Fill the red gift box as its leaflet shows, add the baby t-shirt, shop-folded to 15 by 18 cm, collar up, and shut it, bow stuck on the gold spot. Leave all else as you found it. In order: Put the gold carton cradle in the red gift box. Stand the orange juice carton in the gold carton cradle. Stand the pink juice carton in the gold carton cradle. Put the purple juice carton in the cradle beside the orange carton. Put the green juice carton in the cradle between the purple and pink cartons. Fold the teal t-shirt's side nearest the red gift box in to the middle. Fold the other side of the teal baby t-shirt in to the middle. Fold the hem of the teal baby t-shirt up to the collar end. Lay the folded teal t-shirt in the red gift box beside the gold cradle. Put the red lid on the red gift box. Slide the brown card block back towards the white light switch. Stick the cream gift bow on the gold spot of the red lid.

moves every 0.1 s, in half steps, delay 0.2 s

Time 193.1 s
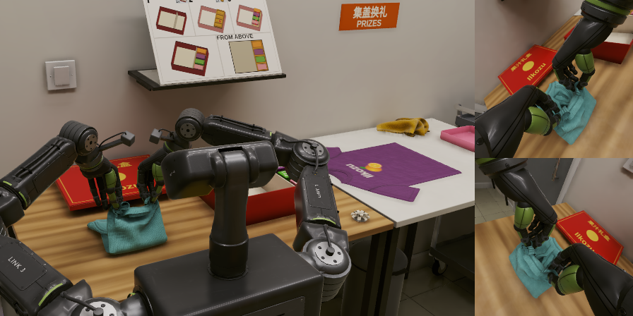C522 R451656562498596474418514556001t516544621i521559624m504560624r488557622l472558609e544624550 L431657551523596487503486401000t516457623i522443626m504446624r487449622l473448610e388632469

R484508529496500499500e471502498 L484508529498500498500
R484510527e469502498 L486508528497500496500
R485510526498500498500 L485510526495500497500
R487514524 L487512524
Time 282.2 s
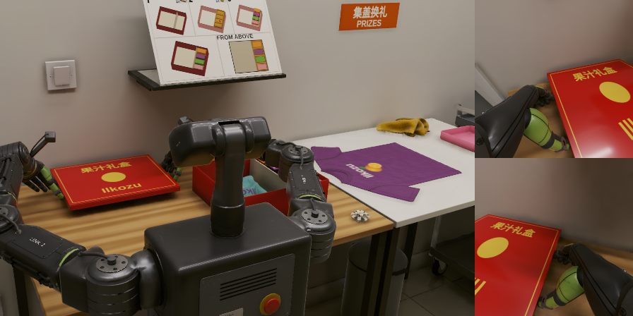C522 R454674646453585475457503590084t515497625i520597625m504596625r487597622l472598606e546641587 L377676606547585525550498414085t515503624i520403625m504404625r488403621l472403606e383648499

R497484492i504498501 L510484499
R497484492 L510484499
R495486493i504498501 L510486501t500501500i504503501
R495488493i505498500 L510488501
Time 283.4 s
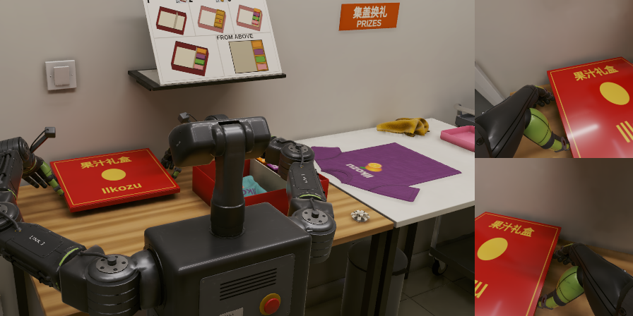C522 R454672646453585475457503590084t515497625i521596626m504596625r487597622l472598606e546640586 L377673606546585525551498414084t515503624i521404625m504404625r488403621l472403606e383647499

R495508495 L510508501
R495504493i504499500 L510504501
R495500493 Li504501500
L508498501
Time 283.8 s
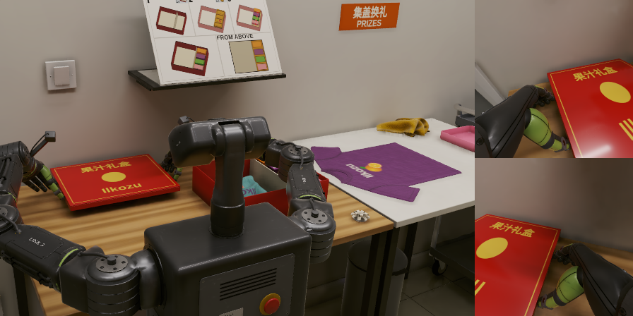C522 R454674646454585475457503590084t515497625i521596626m504596625r487597622l472598606e546641587 L377676606546585525551498414084t515503624i521404625m504404625r488403621l472403606e383648499

hold
hold
Li504502501
hold
R495498491500498502500 L510498501
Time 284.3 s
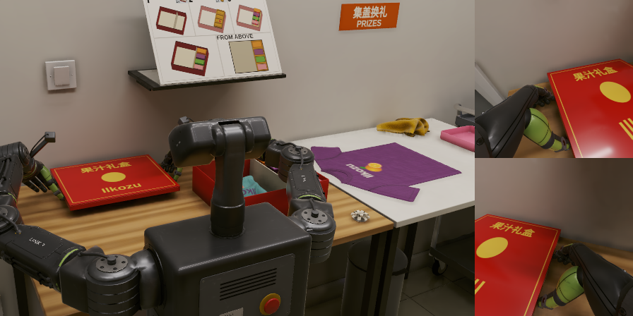C522 R454674646453585475457503590084t515497625i521596625m504596625r487597622l472598606e546641587 L377676606546585525550498414085t515503624i521403625m504404625r488403621l472403606e383648499

R493498491500504502500 L512498500500498500500
R492498489500504500500i503498500 L514498500500496500500
R493496491500502500500 L514498500502498500500i503503501
Lt502499500
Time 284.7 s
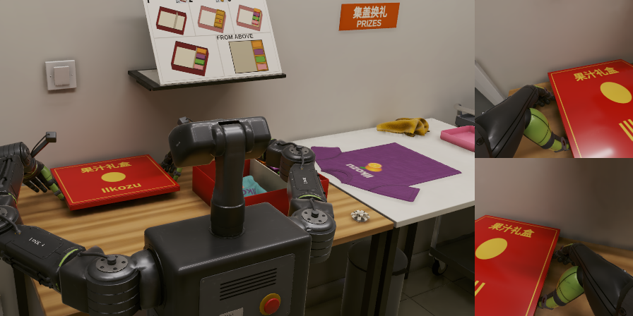C522 R454674646452585477460503592084t514497625i522596625m504596625r487597622l472598606e546641587 L377676606546585526553498415085t514503624i522403625m504404625r488403621l472403606e383648499

Rt503501500 Lt503499500
Rt504501500 Lt504499500i502503500
L510496503
R493492491t505501500i502499501 L510492503t505499501
R495488491 L510486501t506498501i502503501
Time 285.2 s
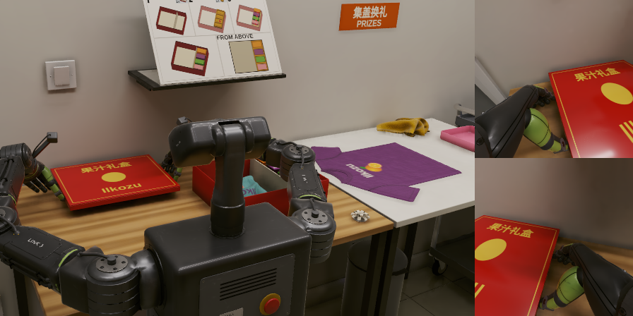C522 R454674646453585477461503592085t512496624i522596625m504596625r487597622l472598606e546640587 L377676606545585527554498416085t512504624i522403625m504404625r488403621l472403606e382648498

R495482491t506502500 L512482500
R495480491e492486499 L512482500t506498501i501503501
R495482491t507501501i502498500 L512482500t507498501
R493486491 L510484501500502498500
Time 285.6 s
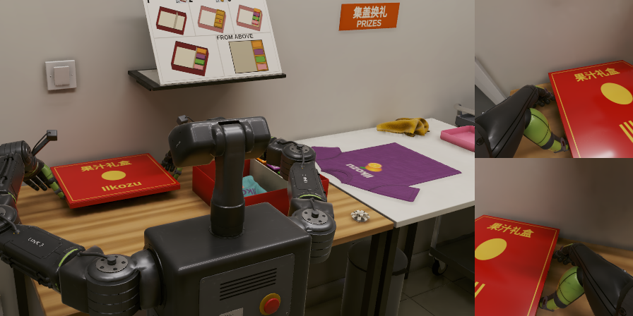C522 R454672646453585477461503592084t513497624i522597626m504596625r487597622l472598606e547639586 L377674606545585527553498415085t513503624i522403626m504404625r488403621l472403606e382647498

R493490493t508501501 L510490501t508497501
Rt508502501i501499500
hold
Rt509502501 Lt509497500i501503500
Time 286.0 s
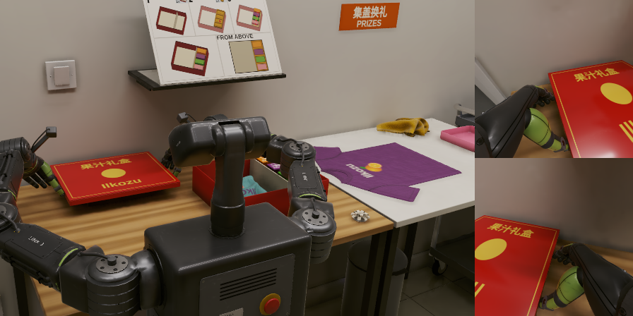C522 R454671646453585477460503592084t513497624i522596625m504596625r487597622l472598606e546638586 L377672606546585526553498415085t513503624i521404626m504404625r488403621l472403606e383646498

R493494493 L510492503
R495488493t510502500 L510486501
R495478491 L512478500t510498501
R495468491 L512472498
R495464491t510502501 L512466498e505478503
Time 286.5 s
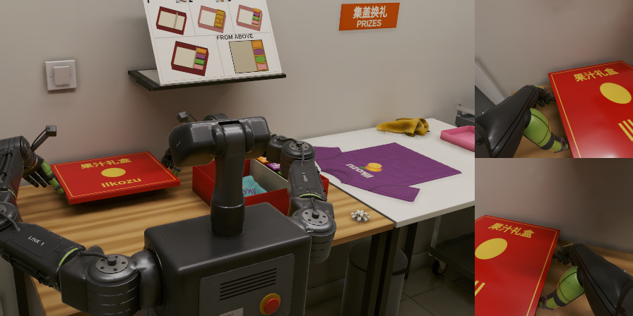C522 R454669646453585477460503592084t513497624i521596625m504596625r487597622l472598606e546637586 L377670605546585526553497415083t513502624i521405625m504404625r488403621l472403606e383646498

R494464489 L514462498t510498500i501501500
R496462486t511502501i501499501 L514462498
R496464486 L516464496t511499500i501500500
R498466484 L515466494
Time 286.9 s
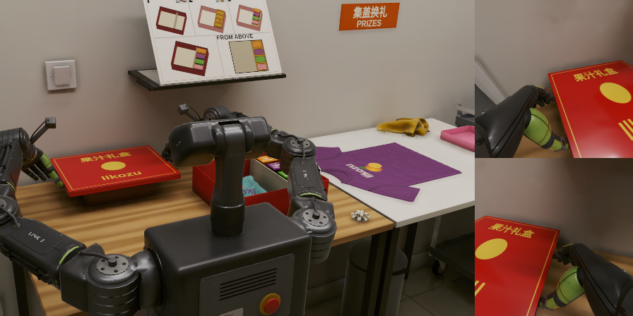C522 R455663645453585477460503591084t513498624i521596625m504596625r487597622l472598606e546635586 L378665605546585526553498415083t514502624i521405625m504404625r488403621l472403606e383642498

R499466482t512501500 L517466492
R501466480i501499500 L519466489i501500500
R501470478 L520468485t512499501i501499500
R503472475t512501500 L520472483
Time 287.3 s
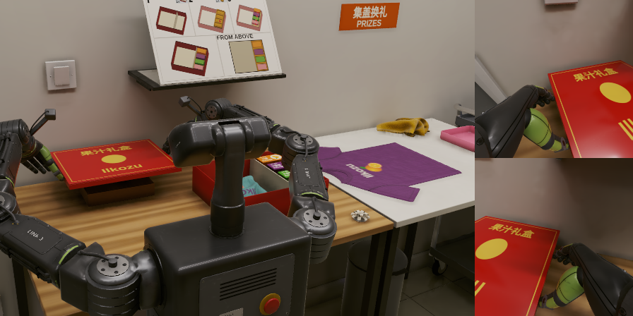C522 R456657643453585477460503591083t514498624i521596626m504596625r487597622l472598606e548632585 L379659603546585526552497415083t514502624i521405625m504404625r488403621l472403606e383640497

R504476471 L522476481
R506478469t513501500 L523478479
R507480467i500500499 L523480477t512499500
R508484469i499501499e523486493 L523484477t513499500i499500500
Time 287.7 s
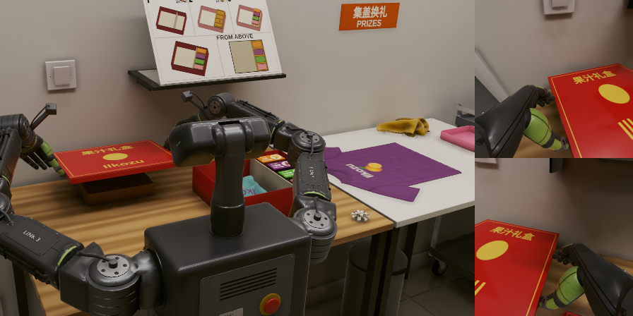C522 R458652638453585477459503591083t514498624i522595626m504596625r487597622l472598606e552630584 L381653598546585526552498415084t514502625i522404625m504404625r488403621l472403606e380638492

R509488466t514501501 L525488474500498500500
R509490466 L524490472
R509492466 L524492472
R509494464t514501500 L524494472
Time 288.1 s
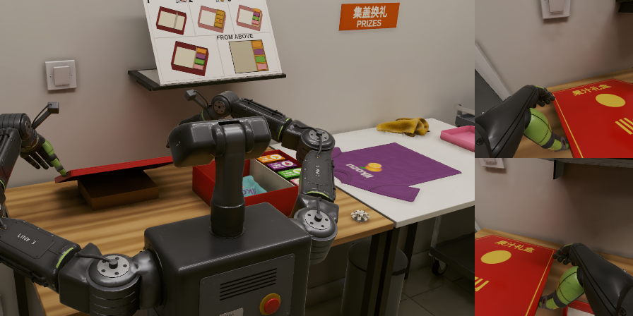C522 R461650633453585477459502591084t514497625i521596625m504596625r487597622l472598606e558628583 L385652592546585525552498415084t514502624i521404625m504404625r488403621l472403606e378637487

R511494464 L524494472t514500500
R511494464 L524494472
R511496464 L525494474e492494475
R509496466t514500500 L523496475
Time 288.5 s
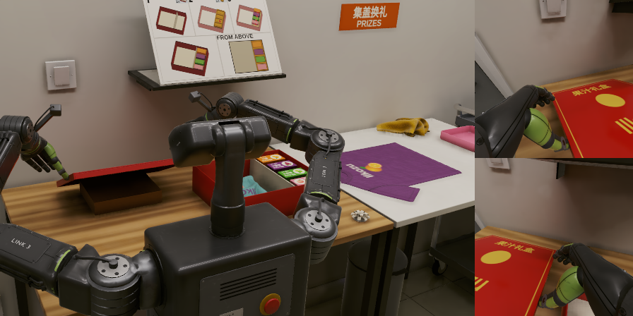C522 R464650627453585477459502591083t514498625i521596625m504596625r487597622l472598606e563627582 L387651587546585526552498415084t514503624i521404625m504404625r488403621l472403606e376638483

R506494473t515500500 L519496479t515499500
R501496480 L516496488
R498496488
L510496501
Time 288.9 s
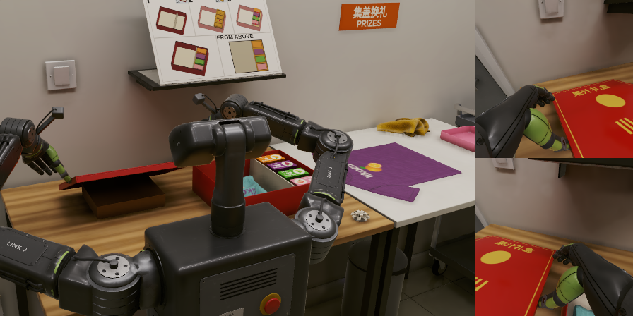C522 R467649622453585477459502591084t515497624i521596625m504596625r487597622l472598606e568627581 L390651582546585526552498414084t514503624i521404625m504404625r488403621l472403606e374637477

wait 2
R493500495 L508500503t515498500
R492504499498504500500 L505504507500496498500
R488508504 L504510512498496498500
R487512508496504501500 L502514514498496498500
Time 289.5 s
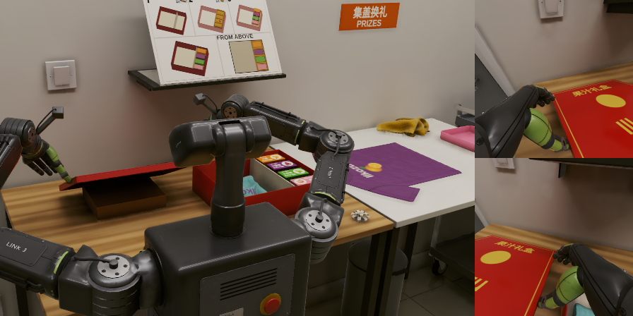C522 R467650622453585476459502591085t515497624i521596625m504596625r487597622l472598606e569628580 L390651582546585525552498414085t514503624i521404625m504404625r488403621l472403606e374638477

R487514508496504499500 L500514516497496496500
R487514508496506499500 L500514516497496496500
R487516508t514502499 L502514514495496497500t515499500
R489516506496504499500 L504516514
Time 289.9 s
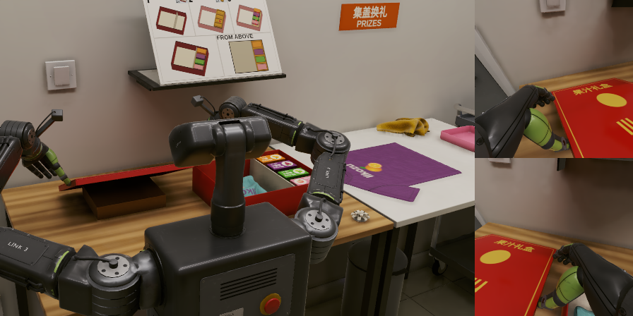C522 R466653624454585475459505591085t515497624i521596625m504596625r487597622l472598606e566628581 L389654584547585524552495415084t515503624i521404625m504404625r488403621l472403606e374639479

R489516506496504499500 L504516514495496497500
R488516504494504499500t514502500 L504518514495496497500
R488518502494504499500e484498502 L506518511495496497500
R488518502494504499500 L505518509495496497500
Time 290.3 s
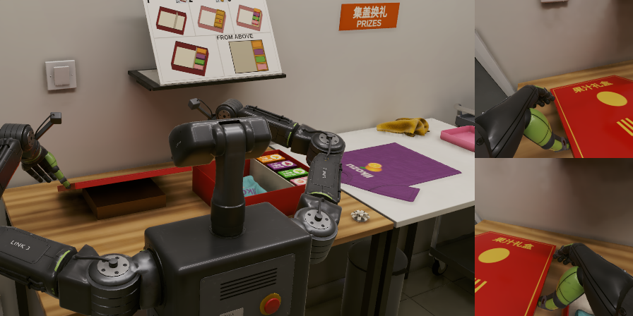C522 R465657627455585473461509592083t516498624i521596625m504596625r487597622l472598606e563630583 L387659587548585521553491416084t515503624i521404625m504404625r488403621l472403606e376640483

R490518501494504497500 L505518509493496495500
R490520499494502497500t513500500 L507518509493496495500
R490520499494502497500 L507520509493496495500
R490520499492504497500t513500500 L507520509493498495500t515498500
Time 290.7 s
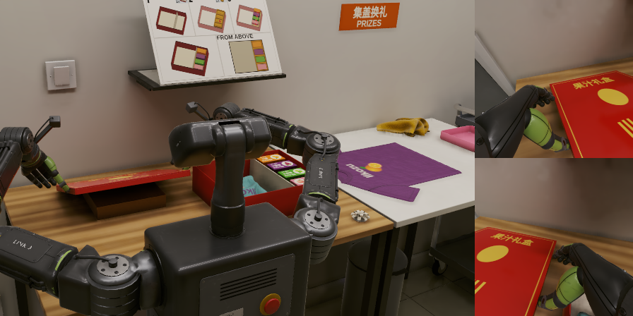C522 R464661629457585469461513591083t516498624i521596625m504596625r487597622l472598606e561630583 L386663588550585518553487416084t515503624i521404625m504404625r488403621l472403606e376641485

R490518499492504497500t513501501 L507520509494498497500
R490518499494504499500 L507518509495496497500
R490516499496502499500 L507514509495496497500
R492510497496502499500 L507508507
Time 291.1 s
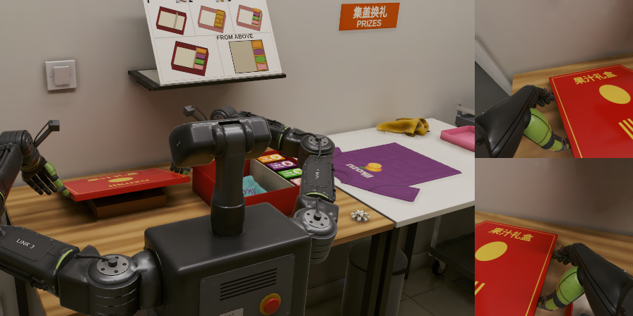C522 R463666630459584464462520590085t515496624i521596625m504596625r487597622l472598606e557633584 L386668589552584513553481417084t515502624i521404625m504404625r488403621l472403606e377643488

L509502505498498498500t514499500
R493500493
Rt513502500 L510496503
Lt514500500
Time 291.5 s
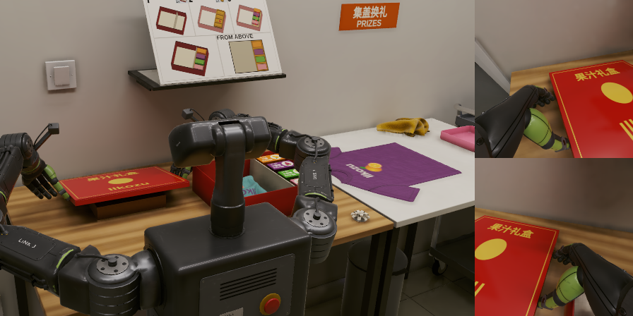C522 R463669631461584462461522590085t515497625i521596625m504596625r487597622l472598606e556634585 L385671590553584511552478418083t515502624i521404625m504404625r488403621l472403606e378643489

L510496503
R493496493500502500500 L510496503502500498500t513500500
R491496493500500502500t512503500 L513496504502502498500
R489496493498498502500 L513496504502502498500
R491498493498498502500 L513496504502502500500
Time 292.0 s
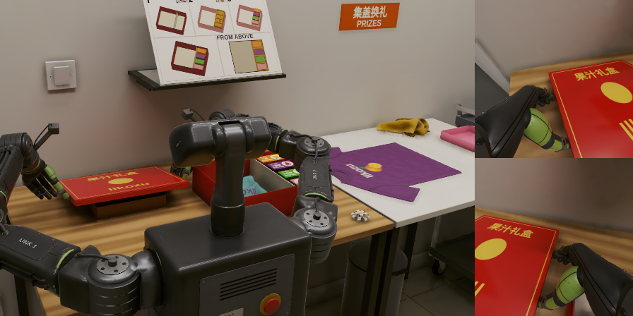C522 R463669631461584462461522589084t515497624i521596625m504596625r487597622l472598606e555634585 L385671590554584511551478417084t515502624i521404625m504404625r488403621l472403606e378644490

Rt513503501
Ri501500501
L512496502500498498500t512500500i502499500
hold
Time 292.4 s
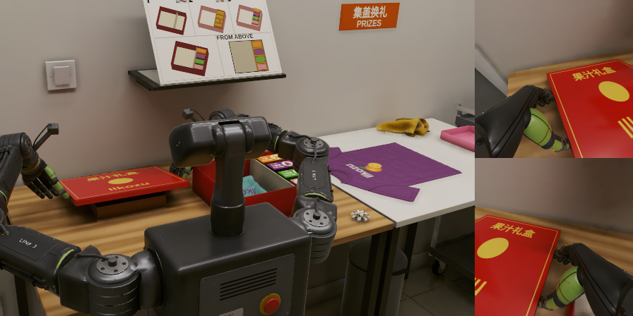C522 R462669631461583461459522588084t514497624i520597625m504596625r487597622l472598606e555634585 L386671591554584510549479416084t515503624i520404625m504404625r488403621l472403606e378644490

hold
Rt512502500i501499500
R491498491
Ri502499500 Lt511500500i502500500
Rt512502500
hold
Li503500500
Rt512502501
Li503500501
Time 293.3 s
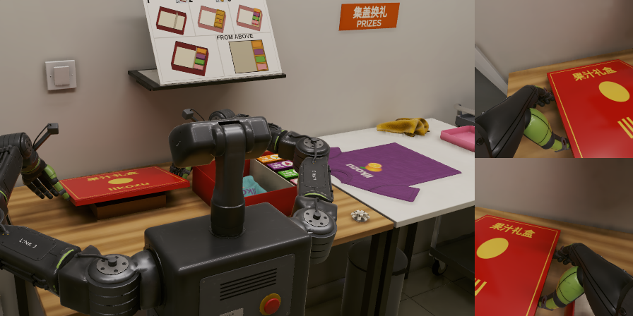C522 R462669631461583461459522589084t514497624i521596625m504596625r487597622l472598606e555634585 L386671590554584510550478416084t515502624i521404625m504404625r488403621l472403606e378644490

Lt510500500
Li503500501
Ri502499500 Lt510501500
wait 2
Lt510502500
Ri503499500
Lt509502500i503500499
Rt511502500
hold
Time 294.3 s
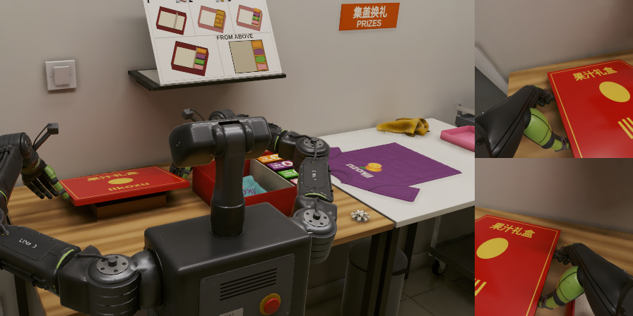C522 R462669631461583461459522589084t514497625i521596625m504596625r487597622l472598606e555634585 L385671590554584510550478416083t515502624i521404626m504404625r488403621l472403606e378644490

R491496491i502499501
hold
hold
hold
Lt508502500
hold
Li503500501
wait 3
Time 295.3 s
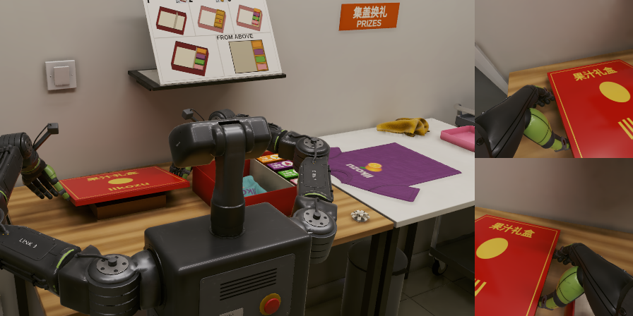C522 R462669631461584461459522589084t514498624i521597626m504596625r487597622l472598606e555634585 L386671591554584510550478417084t515503625i521404625m504404625r488403621l472403606e378644490

Lt508502500
hold
R491496491500498502500 L512496502502502500500
R491494491503498504500 L512494502504502501500
R491492491505500505500i502498500 L514492502506502501500t507502500
R492490489507500505500 L514490502508502503500e497496494
R492490489509500505500i503498500 L514490502510502503500i504499499
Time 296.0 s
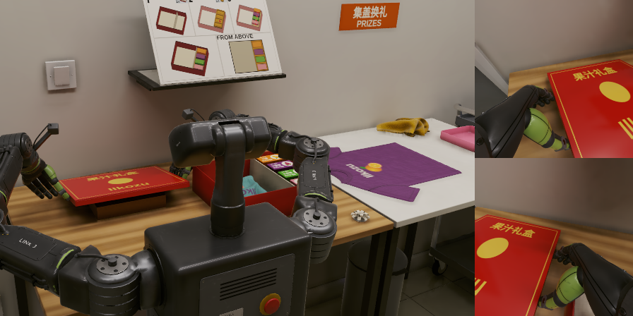C522 R462669631461584462459521589084t515498624i521597626m504596625r487597622l472598606e555635585 L385670591553584511551479416084t515503625i521404626m504404625r488403621l472403606e378644490

R493490491509500505500 L514488500510500503500
R493490491507500507500t510502500 L514490500510500503500t502499500i501500500m500501500
R493490491507500507500 L514490502510502503500t501493501i500503501m500502500
R493492491507500505500t510502501 L512490502509502505500t501492501
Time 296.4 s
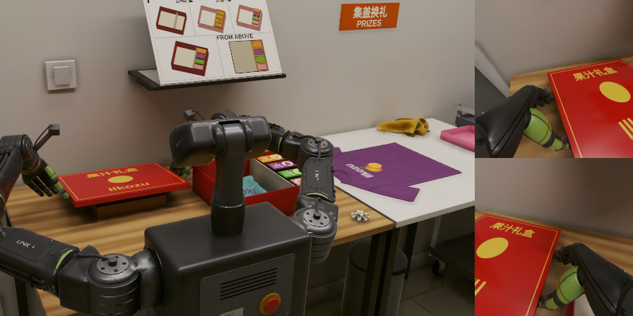C522 R462668631458585468458514590084t515497624i521596625m504596625r487597622l472598606e559634584 L386669590551585517551486415084t515503625i521404625m504404625r488403621l472403606e376643486

R493492491507500505500 L510490503509502505500t503495501
R493490491509500505500 L510488503510502503500t504498500i502503500
R495490493507500505500t508502500i502498501 L512490500510500503500t505501500m500499500
R495492493505500505500t507502500 L512492500508500503500i503502500
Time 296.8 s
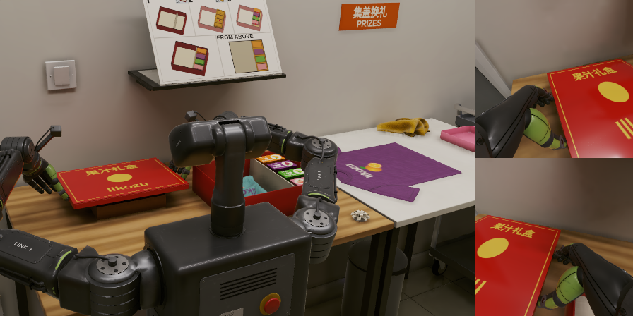C522 R462666631455585473458507591084t517497625i521596625m504596625r487597622l472598606e561634584 L386668591548585521551492414079t510498625i518403625m504405625r488403621l472403606e376644484

R493492493505500505500 L510494501506502501500t505501500i503501501
R493494493 L510494503t505501500
Rt506502500 Lt505502500
hold
